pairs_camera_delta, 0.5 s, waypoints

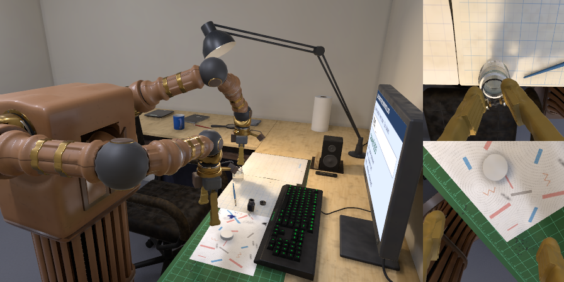R -7 202 853, -1 94 33, 29 32 -90, 100. L 127 83 1259, -1 94 33, -11 33 -94, 19. Camera 1350, 0 -94 -33

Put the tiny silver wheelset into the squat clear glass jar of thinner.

R: position x=+1 y=+0 z=+1 rotation rx=+0.0 ry=-0.2 rz=-0.4 | L: position x=+1 y=+18 z=+9 rotation rx=+0.1 ry=+0.0 rz=+0.1 grip=-6
